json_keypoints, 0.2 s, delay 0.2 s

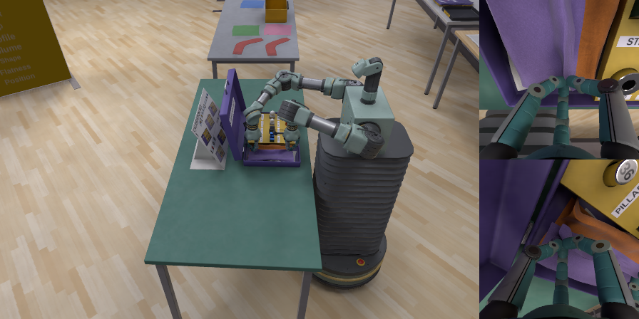R 560 -117 43, 0 0 -100, -100 0 0, 0, tips 0 -1 146, 12 7 140, -1 8 146. L 350 -119 43, -1 -1 -100, 50 -87 0, 9, tips 0 21 142, 4 8 146, -5 6 146. Base. Camera 477 1470 1354, 8 -75 -66, -100 -7 -4
{"right": {"points": [559.7, -116.7, 162.8, 569.6, -116.8, 42.8, 549.6, -116.8, 42.8], "thumb": [0.0, -1.1, 146.3], "index": [11.8, 7.3, 139.9], "middle": [-0.8, 8.1, 146.5]}, "left": {"points": [350.8, -117.9, 162.5, 357.5, -131.4, 42.6, 342.9, -105.9, 42.5], "thumb": [0.0, 21.5, 142.4], "index": [3.9, 7.7, 145.5], "middle": [-4.9, 6.3, 146.3]}, "base": [0.0, 0.0, 0.000]}

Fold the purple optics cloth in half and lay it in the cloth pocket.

{"right": {"points": [560.0, -122.6, 163.3, 585.1, -122.7, 43.2, 534.7, -122.8, 43.3], "thumb": [0.0, 27.8, 124.2], "index": [-5.9, -3.4, 128.5], "middle": [31.1, -17.4, 112.1]}, "left": {"points": [350.1, -123.0, 162.9, 363.9, -148.9, 43.0, 335.0, -98.6, 42.8], "thumb": [0.0, 5.1, 134.2], "index": [-33.3, 18.9, 112.0], "middle": [32.8, 18.8, 111.0]}, "base": [0.0, -0.1, 0.000]}
